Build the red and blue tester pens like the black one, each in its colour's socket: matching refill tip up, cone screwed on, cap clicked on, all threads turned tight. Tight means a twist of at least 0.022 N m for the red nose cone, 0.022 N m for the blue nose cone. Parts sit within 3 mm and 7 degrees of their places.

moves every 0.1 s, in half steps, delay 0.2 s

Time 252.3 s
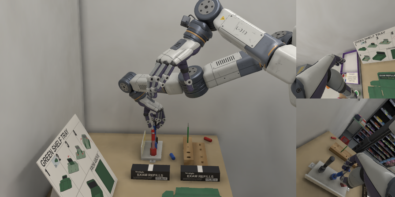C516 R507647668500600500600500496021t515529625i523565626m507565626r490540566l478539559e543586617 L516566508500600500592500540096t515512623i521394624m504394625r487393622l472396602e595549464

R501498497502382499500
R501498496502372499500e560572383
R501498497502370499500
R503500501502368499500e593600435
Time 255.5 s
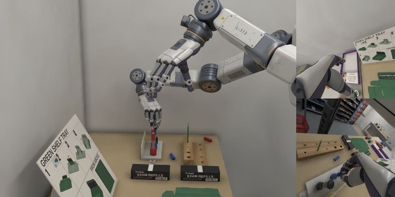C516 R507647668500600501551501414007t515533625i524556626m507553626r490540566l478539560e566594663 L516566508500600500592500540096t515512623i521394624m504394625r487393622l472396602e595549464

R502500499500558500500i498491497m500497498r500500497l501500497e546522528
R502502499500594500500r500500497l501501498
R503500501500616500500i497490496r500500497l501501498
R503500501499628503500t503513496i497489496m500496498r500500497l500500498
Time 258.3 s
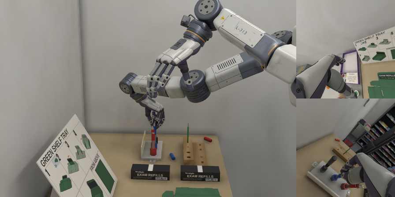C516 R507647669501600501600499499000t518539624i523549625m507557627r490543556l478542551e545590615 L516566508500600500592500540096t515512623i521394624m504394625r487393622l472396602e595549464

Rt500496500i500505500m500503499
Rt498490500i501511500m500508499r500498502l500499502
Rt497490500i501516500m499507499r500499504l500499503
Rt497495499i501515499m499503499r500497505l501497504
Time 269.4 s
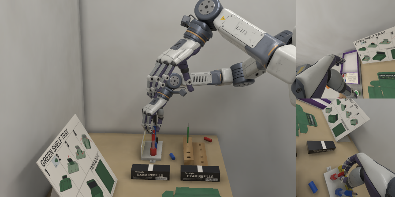C516 R506646651501600501422501438021t515529625i524564625m506565625r490540566l478539560e603594685 L516566508500600500592500540096t515512623i521394624m504394625r487393622l472396602e595549464

R498500501499382498500
R496498501500382500500
R498500501500388500500
R499500498500396500500t500502500i500499500m500499500
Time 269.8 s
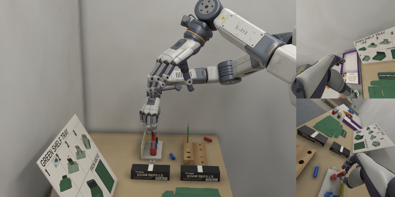C516 R506646652500600501482501402021t515529625i524564625m506565625r490540566l478539560e586591680 L516566508500600500592500540096t515512623i521394624m504394625r487393622l472396602e595549464

R500498500500424500500t500506500i500495500m500495500
R499498498499458498500m500495500
Rt500506500i500494500m500495500
R502502499502498499500t500506500i500494500m500495500
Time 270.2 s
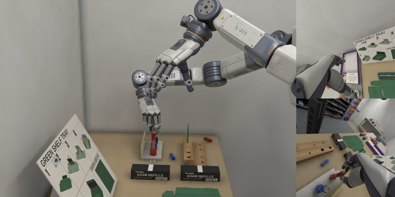C516 R505646651500600499546500411017t515531625i524563626m506563625r490540566l478539560e570591670 L516566508500600500592500540096t515512623i521394624m504394625r487393622l472396602e595549464

Rt500505500i500494500m500495500
R501502502t500500499i499499500m500494500
Ri499500499m500497500
Rt501509498i499495499m500499499
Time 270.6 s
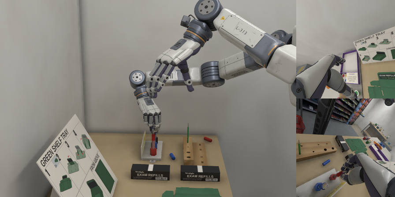C516 R506646652500600500552500414006t515536625i525557626m506556626r490540566l478539560e569591668 L516566508500600500592500540096t515512623i521394624m504394625r487393622l472396602e595549464

Rt501515496i499493498m500498498r500500497l501501498
Rt501514497
R500502500500524500500t501511497m499496498r500500497l501500497
R500502500500558500500m499495497r500500497l500500498
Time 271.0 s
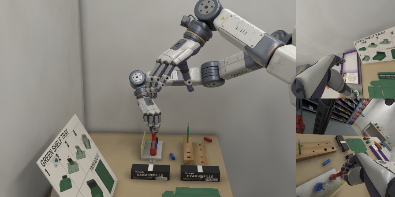C516 R506646652500600500551500414004t514537625i524557626m507556626r490540565l479539559e569591668 L516566508500600500592500540096t515512623i521394624m504394625r487393622l472396602e595549464

R503502501500588500500r500500497l500500498e575494562
R503502501500602500500t503512497i498492498r500500497l500500498
R503502501501606502500t504513496i498492497m500495498r500500497l501501498
R501502497501608502500t504514496i498491497l501501498
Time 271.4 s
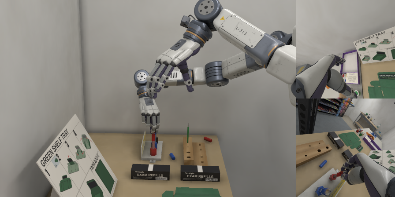C516 R506646652500600500523500403003t513538625i524557626m506555625r490540561l479540556e576591674 L516566507500600500592500540096t515512623i521394624m504394625r487393622l472396602e595549464

R501502497499610503500r500501498l500501498e597498546
R501502497498610501500t504514495l500500498
R502502499498606501500r499501498l500500498e576518517
R503502497501600502500e563536499
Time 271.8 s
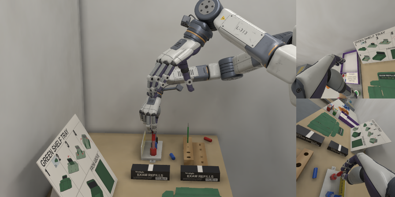C516 R506646652500600501456501410003t513538625i525556626m506555625r490540558l479541553e593588685 L516566508500600500592500540096t515512623i521394624m504394625r487393622l472396602e595549464

R501502497501600502500
R501502496501600502500r500502499l500501499e538556476
R501502496500606500500
R501502496500616500500
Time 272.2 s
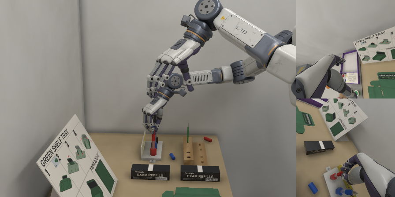C516 R506646652501600501410501456003t514538625i525556626m506555625r490541557l479541551e605593686 L516566508500600500592500540096t515512623i521394624m504394625r487393622l472396602e595549464

R499502496500628500500
R499502496501634502500
R497500497501636502500
R497500497503636501500
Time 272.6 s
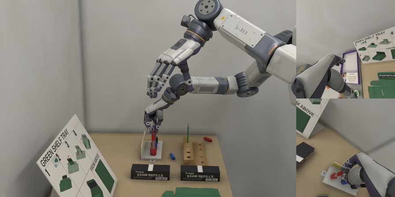C516 R506646652501600500404501527003t514538625i525556626m506555625r490543556l478542551e606606678 L516566508500600500592500540096t515512623i521394624m504394625r487393622l472396602e595549464

R497500497502624499500
R498500494501590497500
R499500496501558497500
R501500497502540499500
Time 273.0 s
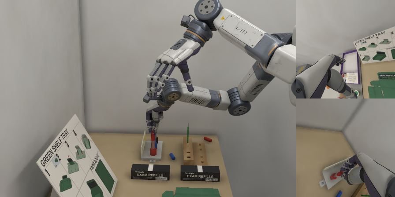C516 R506647651499600500456500590003t514538625i525557626m506555625r490543556l478542551e593619658 L516566508500600500592500540096t515512623i521394624m504394625r487393622l472396602e595549464

R499498498500536500500e473510459
R497498499500536500500e478534404
R497500499500536500500e478540378
R501502497499538498500t505513496i497490496e475530371
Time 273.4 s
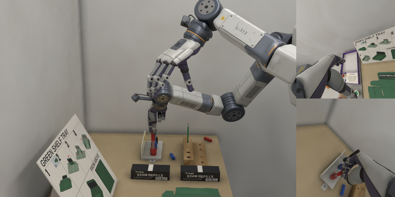C516 R506646651500600500488499599003t514538625i525557626m506555625r490543556l478542551e586621649 L516566508500600500592500540096t515512623i521394624m504394625r487393622l472396602e595549464

R501500502500560500500e453504356
R499500503500588500500e421472333
R500502500500604500500e402440338
R499502496501604497500e397416378
